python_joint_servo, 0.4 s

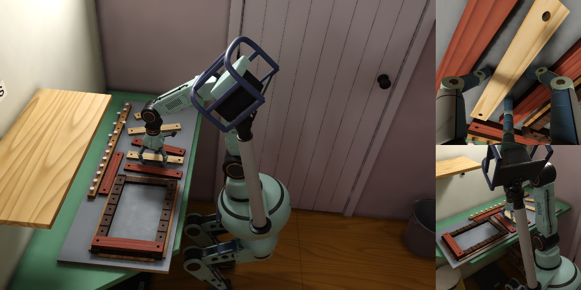R joints 12 -10 125 4 52 -98, 330 -65 33, 0 0 -100, 12 99 0, 71, tips 0 -43 147, 37 22 147, -38 22 147. Torso joints 56. Base. Camera 182 1256 1262, -7 -76 -65, -100 3 6
arm.servo_j([0.218, -0.172, 2.173, 0.067, 0.908, -1.705])
arm.gripper.move(0.071)
arm.move_thumb(0.000, -0.043, 0.147)
arm.move_index(0.037, 0.022, 0.147)
arm.move_middle(-0.038, 0.022, 0.147)
torso.move(0.056)
base.move(0.000, 0.000, 0.000)

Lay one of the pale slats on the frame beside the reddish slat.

arm.servo_j([0.218, -0.172, 2.175, 0.067, 0.906, -1.706])
arm.gripper.move(0.055)
arm.move_thumb(0.000, -0.034, 0.147)
arm.move_index(0.031, 0.018, 0.147)
arm.move_middle(-0.032, 0.018, 0.147)
